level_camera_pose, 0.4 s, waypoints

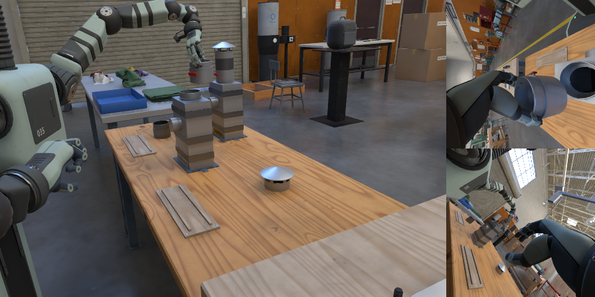R -263 227 534, 16 62 77, 10 -79 61, 36, tips 13 15 104, 20 64 106, 6 64 105, -8 34 55. L -85 130 1250, 40 91 -9, 20 1 98, 74, tips 12 6 104, 20 -81 105, 5 -80 106, -9 -36 47. Base. Camera 521, -1 34 94, 100 4 0
R434557384516562577510421561036t500500500i500500500m500500500r500500500 L479532563540591491520501598074t500500500i500500500m500500500r500500500 B500500500

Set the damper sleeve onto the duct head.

R434557383516562577510421561036i500501500r500500499 L468535568536591482543501590058t501477502i499514501m500513499
